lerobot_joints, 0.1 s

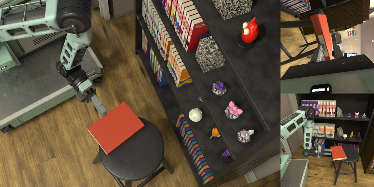R joints -61 69 -2 132 52 -93 -73, 588 155 401, 98 13 -14, 14 2 99, 35. Torso joints 239. Camera 1037 38 1610, -33 21 -92, 52 85 0
{"j1.pos": -60.8, "j2.pos": 68.5, "j3.pos": -1.8, "j4.pos": 131.7, "j5.pos": 51.6, "j6.pos": -93.2, "j7.pos": -73.1, "grip.pos": 32, "t1.pos": 239.0}

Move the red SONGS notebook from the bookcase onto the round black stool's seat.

{"j1.pos": -59.9, "j2.pos": 66.0, "j3.pos": -2.0, "j4.pos": 132.5, "j5.pos": 50.0, "j6.pos": -90.2, "j7.pos": -74.7, "grip.pos": 32, "t1.pos": 238.8}
